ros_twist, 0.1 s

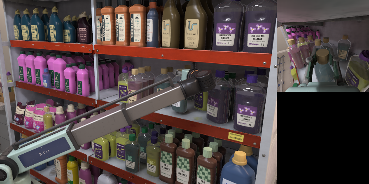R 695 -468 1313, 59 81 0, 81 -59 0, 31. Base. Camera -413 -1030 1530, 78 57 -25, 59 -81 0

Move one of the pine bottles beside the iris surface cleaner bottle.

twist: {linear: {x: -0.005, y: -0.007, z: -0.001}, angular: {x: -0.01, y: 0.00, z: -0.25}}
gripper: {position: 0.021}
cmd_vel: {linear: {x: 0.000, y: 0.000}, angular: {z: 0.00}}
